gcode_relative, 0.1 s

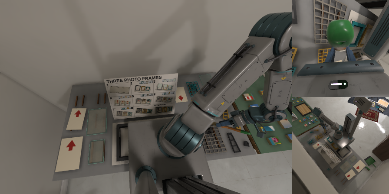R 125 -291 129, 4 54 -84, -33 80 50, 35. Base. Head -6 62. Camera -12 143 796, 47 -5 -88, -10 -99 0

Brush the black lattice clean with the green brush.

G91 G1 X-4.6 Y1.2 Z-0.8 A0.0 B4.2 C-6.9 S24.7
